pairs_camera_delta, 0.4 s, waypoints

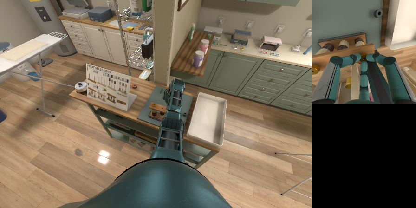R 105 39 879, 11 75 65, 48 53 -70, 14, tips 0 -18 151, 14 8 151, -10 6 150. Base. Camera 888, 0 -61 -79

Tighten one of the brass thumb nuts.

position x=+0 y=-9 z=-8 rotation rx=+0.7 ry=-3.1 rz=-4.0 grip=-14 thumb thumb_x=+0 thumb_y=-3 thumb_z=-1 index index_x=+2 index_y=+1 index_z=-1 middle middle_x=-5 middle_y=+3 middle_z=+0 | base forward=-1 left=+0 turn_left=+0.0
